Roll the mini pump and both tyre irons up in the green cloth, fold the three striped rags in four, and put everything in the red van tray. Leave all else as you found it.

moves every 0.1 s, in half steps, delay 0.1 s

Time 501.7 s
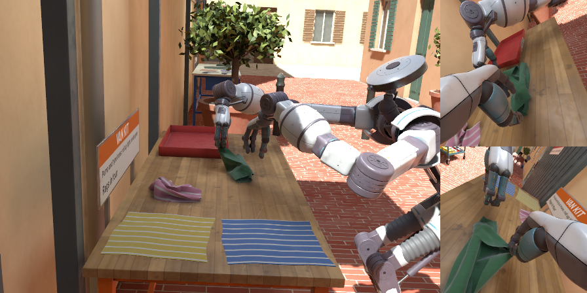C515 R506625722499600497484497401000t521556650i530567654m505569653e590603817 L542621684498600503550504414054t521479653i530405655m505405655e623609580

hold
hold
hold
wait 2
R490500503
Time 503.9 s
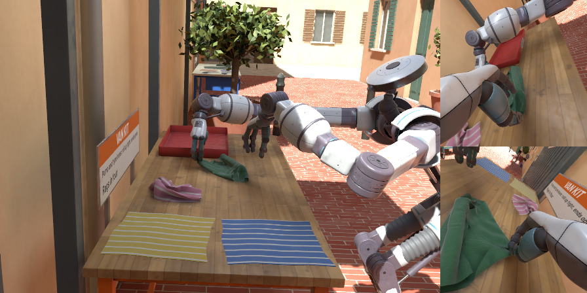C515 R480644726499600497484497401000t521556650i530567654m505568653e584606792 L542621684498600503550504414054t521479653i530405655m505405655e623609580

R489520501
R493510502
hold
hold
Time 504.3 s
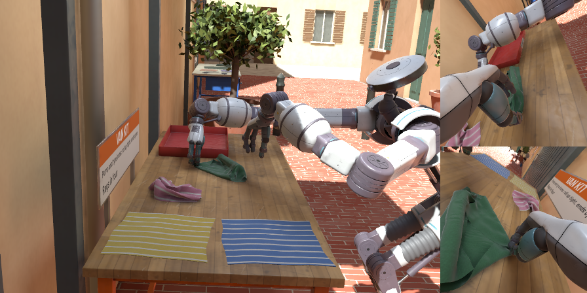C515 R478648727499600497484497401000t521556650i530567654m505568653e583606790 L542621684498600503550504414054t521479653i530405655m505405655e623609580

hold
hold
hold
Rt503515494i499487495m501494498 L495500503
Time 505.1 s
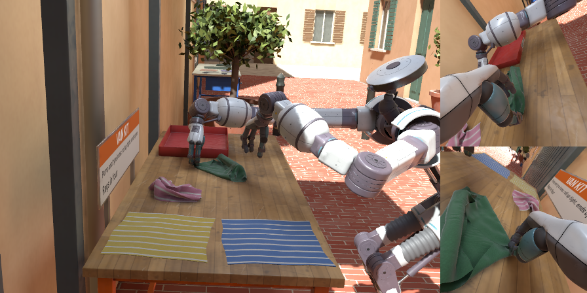C515 R478648727499600497484497401000t521551651i530569654m506570653e583606790 L539622687498600503550504414054t521479653i530405655m505405655e619609582

R500496500t500493502m500503501 L470508522
R500490500t500494500i500505500m500505500 L469510524
R500484503t500499500i500501500m500501500 L469510524500498500500
R499474507t500497500i500503500m500503500 L467512525500490500500
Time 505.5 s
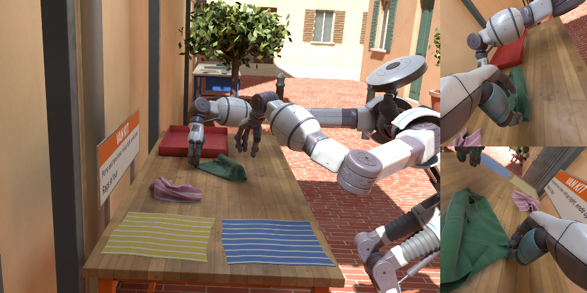C515 R478647727499600497484497401014t521541653i530575655m506575654e583605790 L533623692499600503550504414054t521479653i530405655m505405655e614610588

R500466510t500499500i500501500m500501500 L465514528499484502500
R500464516t500495500i500505500m500504500 L462518532499480502500
R503466522t500493500i500507500m500507500 L460524532500476503500e480500525
R504468537t500490500i500510500m500510500 L458530533500476503500e479500527
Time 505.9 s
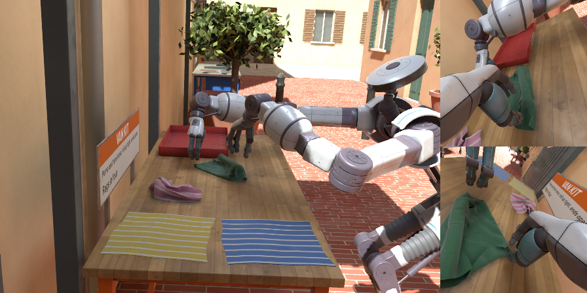C515 R478640730499600497484497401020t521538653i530578655m506579654e583602792 L524627698499600503561503421054t521479653i530405655m505405655e609610594

R507468549t500489500i500511500m500511500 L457532535502478501500e475504531
R511472567t500489500i500511500m500511500e508486555 L453538537500476500500
R512472575t500491500i500509500m500509500 L452538538499478502500
R511476567m500505500 L461532533500482503500
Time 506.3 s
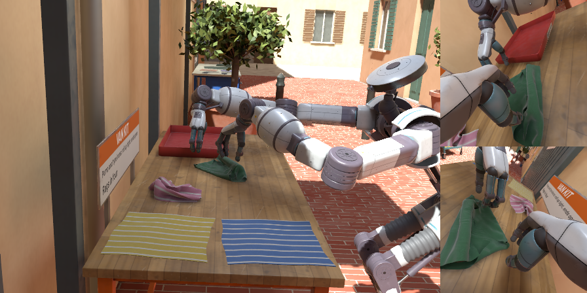C515 R480633741498600497484497401047t521525653i530592655m506593654e586599803 L514634705499600502574503433054t521479653i530405655m505405655e603611602

R510484549 L474524523500486503500
R507492523 L485514509
R502498507
hold
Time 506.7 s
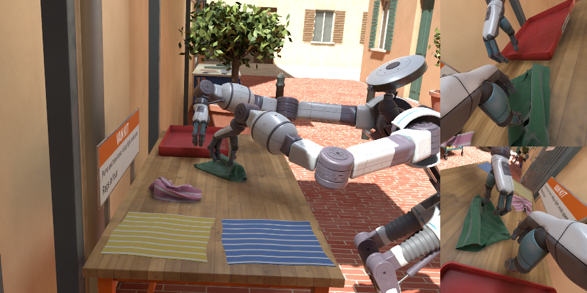C515 R482630751499600497484496401054t521521653i530596655m506596654e587599808 L509639710497600502579503439054t521479653i530405655m505405655e601612606

hold
L497514508
L489530514
L488542516
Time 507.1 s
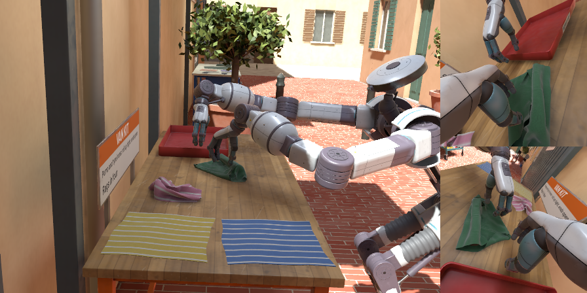C515 R482629750499600497484497401054t521521653i530596655m506596654e587599808 L509641711497600502579504439054t521479653i530405655m505405655e600614607

L489542511
L495536506
L499528502
L501516498
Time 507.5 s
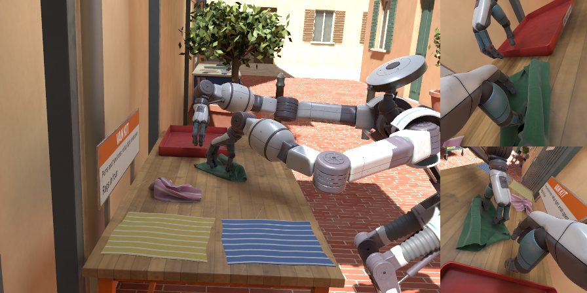C515 R482630750499600497484497401054t521521653i530596655m506596654e587599808 L507649713497600502579504439054t521479653i530405655m505405655e600618609

L501508498
L500506500
Lt501501500
hold
L500506500
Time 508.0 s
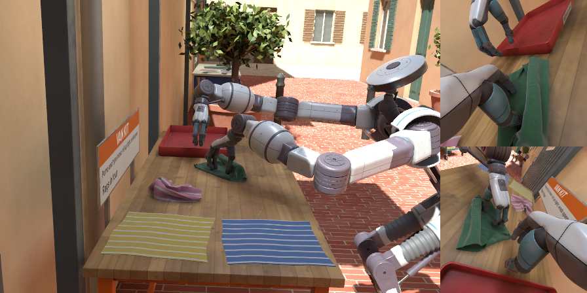C515 R482630750499600497484497401054t521521653i530596655m506596654e587599808 L507650713497600502579503439053t521479653i530405655m506405655e600618609

Lt501499500i500501500m500501500
L499506502t501496500i500503500m500502500
Lt500499500i500502500
L498506503t500498500i500502500
L495506503t501492499i500505499m500503499
Lt501497500i500503500m500503500
L496506502t501497500m500501500e500498500
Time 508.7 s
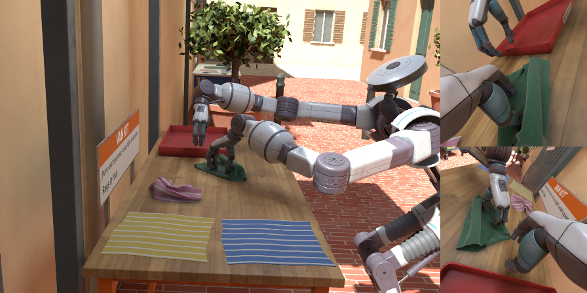C515 R482630750499600497484497401054t521521653i530596655m506596654e587599808 L506650713497600502579503439046t521476653i530410654m506408654e600618609

L496506502t501490499i500506499m500504499e500496500
L496508505t500498500i500503500m500503500
L496508505t500496500i500502500m500504500
L495506503t500495500i500502500m500501500
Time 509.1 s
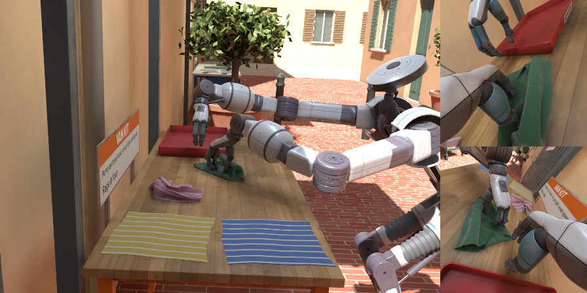C515 R482629750499600497484497401054t521521653i530596655m506596654e587599808 L506650714497600502579503439039t521472653i530414654m506412654e599618610

Lt502484497i500510498m500504499
L496508502t503474494i500516496m500508498
L495506503t502476493i500515496m500509498
Lt501484495i499510497m500508498
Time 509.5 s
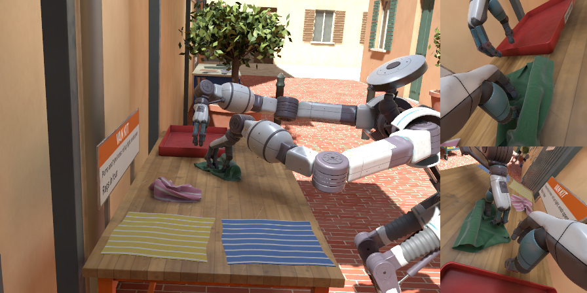C515 R482630750499600497484497401054t521521653i530596655m506596654e587599808 L505651714497600502579503439010t523453649i530427651m506419653e599618610

L498500503t500493498i499506499m500505499
Lt500497500i500505500
L499502502t500499501i500503500m500501501
Lt500502502i500501501
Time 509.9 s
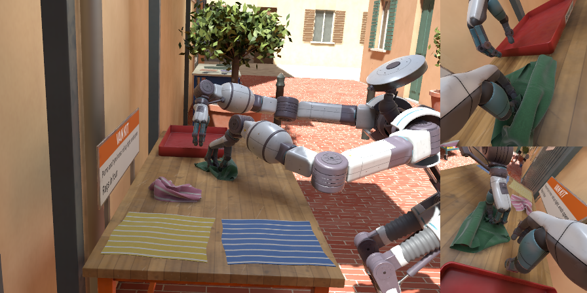C515 R482630750499600497484497401054t521521653i530596655m506596654e587599808 L505651715497600502579504439001t523449648i529430652m506425651e599618611

Lt500504502i500500501m500500502
Lt500505502i500499501
Lt500506502
Li500498501
Lt499506502i500498501
hold
Lt500506502i500498501
hold
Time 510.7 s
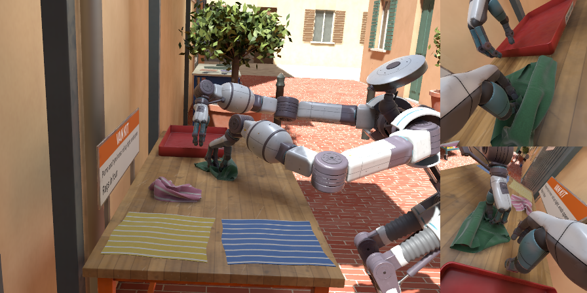C515 R482630750499600497484497401054t521521653i530596655m506596654e587599808 L504651715497600502579504439009t522455652i529427655m506424654e599618611

hold
Lm500500501
Lt500505502i500498500m500499501
Lt500506501i500497500m500498500
Lt500507501i500496500m500498500
Lt500507501
Lt499508502
Lt500503502i500502500m500502500
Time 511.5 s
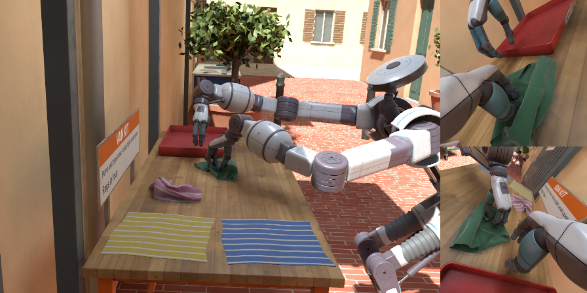C515 R482630750499600497484497401054t521521653i530596655m506596654e587599808 L504651715497600502579504439014t522457652i529423654m506423654e599618611

Lt500500501i500503499
Lt501493498i500506498m500504498
L498508499t501490497i500507498m500504498
Lt501489496i500507498m500504498
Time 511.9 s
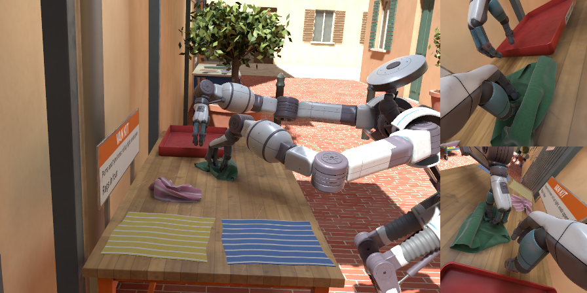C515 R482629750499600497484497401054t521521653i530596655m506596654e587599808 L505651715497600502579504439007t522454652i529428653m506426653e599618611

Lt501486495i500509497m501505499
Lt502486495i500510497m501505499
Lt502485494i500511496m500504499
Lt502484494i500512496m500504499
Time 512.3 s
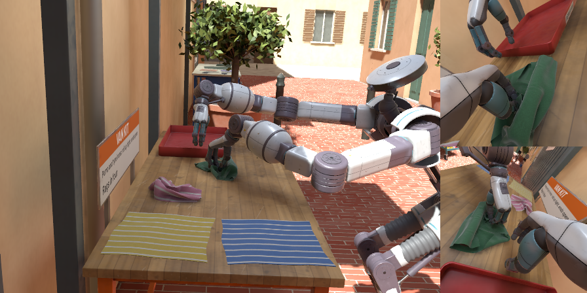C515 R482630750499600497484497401054t521521653i530596655m506596654e587599808 L504651715497600502579504439000t522449650i530430653m506431652e599618611

Lt502483494i499513496
Li499513495m500503499
Lt502482493i499514495m500504499
Li500515494
Lt502481492m500505498
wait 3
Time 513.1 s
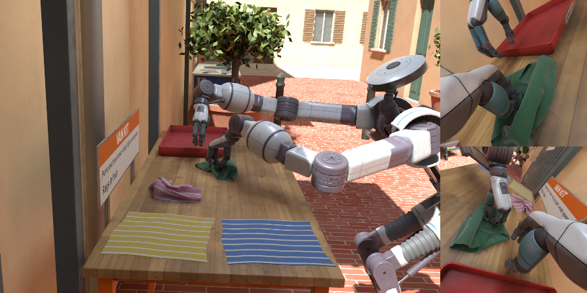C515 R482630750499600497484497401054t521521653i530596655m506596654e587599808 L504651715497600502579504439000t523448651i530430653m506434652e599618611

L500502500
L500500500
L500496500
L500490500
L500484500i499516494
L500482500
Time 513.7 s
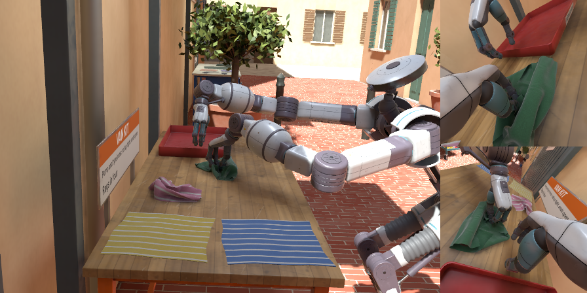C515 R482630750499600497484497401054t521521653i530596655m506596654e587599808 L504649715497600502579504439000t522448651i530431654m506434652e598617611

L498480499
L498478496
L498476493
L496474489
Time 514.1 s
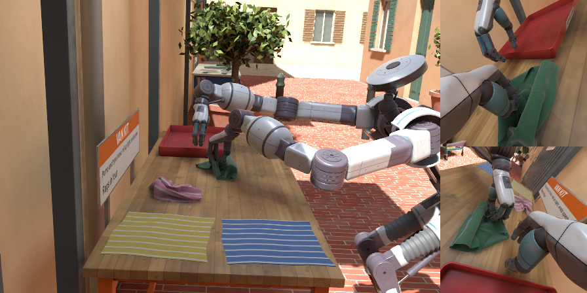C515 R482630750499600497484497401054t521521653i530596655m506596654e587599808 L504644714497600502579504439000t523448651i531431654m506434652e598615611

L493476489
L495480491
hold
hold
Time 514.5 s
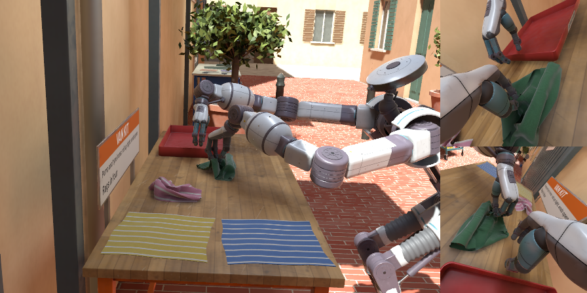C515 R482630750499600497484497401054t521521653i530596655m506596654e587599808 L503640712497600502579504439000t522448651i531431654m506434652e598613611

L500500500
hold
hold
hold
L495494493500504500500
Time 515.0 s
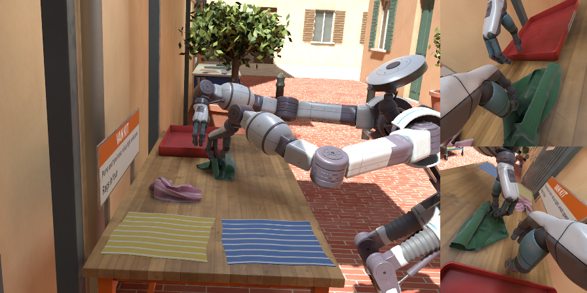C515 R482630750499600497484497401054t521521653i530596655m506596654e587599808 L503640712497600502579504439000t522448651i531431654m506434652e598613611

L490488487500510500500
L483482479500516500500e498486499
L478482473500520500500
L476484469500522500500
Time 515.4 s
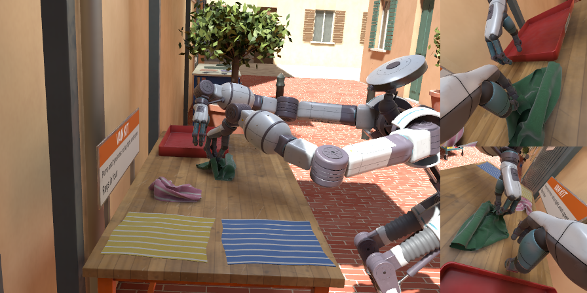C515 R482630750499600497484497401054t521521653i530596655m506596654e587599808 L500637709497600502573504432000t523448651i531431654m506434652e598611611

L475490470501524498500
L475494470500522500500
L475502470498522499500
L474506469500522500500
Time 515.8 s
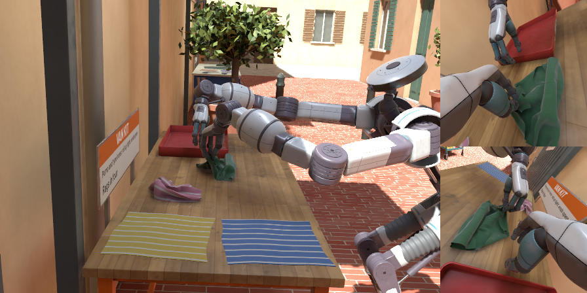C515 R482630750499600497484497401054t521521653i530596655m506596654e587599808 L495635702498600503560504420000t522448651i531431654m506434652e596611613

L472510471500522500500
L472514471500520500500
L474516472498520499500
L475520473498518499500
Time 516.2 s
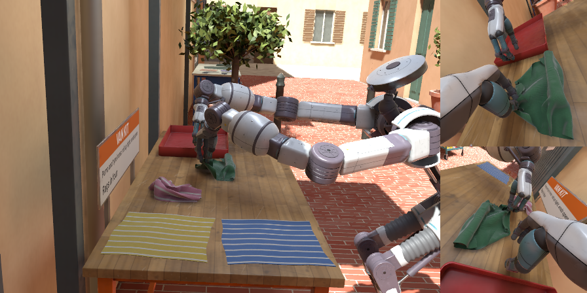C515 R482630750499600497484497401054t521521653i530596655m506596654e587599808 L489637695498600504546504411000t522448651i531431654m506434652e594612618

L476522476499514502500
L478526480499512502500
L480528480498510499500
L486526486498508499500
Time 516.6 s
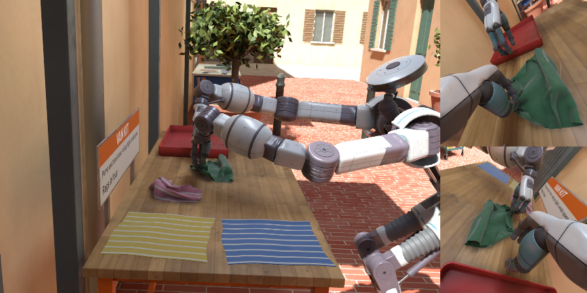C515 R482630750499600497484497401054t521521653i530596655m506596654e587599808 L484643690498600503536504407000t522448651i531431654m506434652e592613624

L491520493500506500500
L497510495
R500500500 L500504497499500502500
L498500499
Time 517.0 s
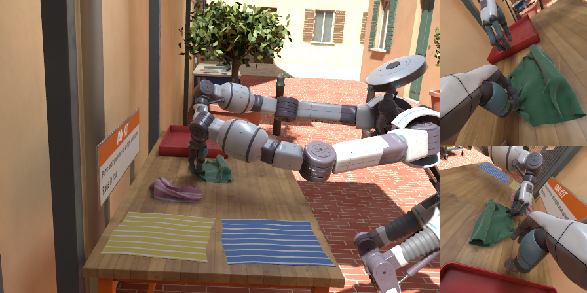C515 R482630750499600497484497401054t521521653i530596655m506596654e587599808 L482646689499600503533504406000t522448651i531431654m506434652e591614625

hold
hold
hold
hold
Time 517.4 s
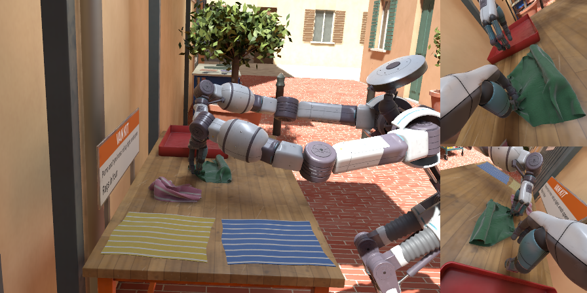C515 R482630750499600497484497401054t521521653i530596655m506596654e587599808 L482646689498600503533503406000t522448651i531431654m506434652e591614625

hold
hold
R498500499500508500500
R495500496500514500500
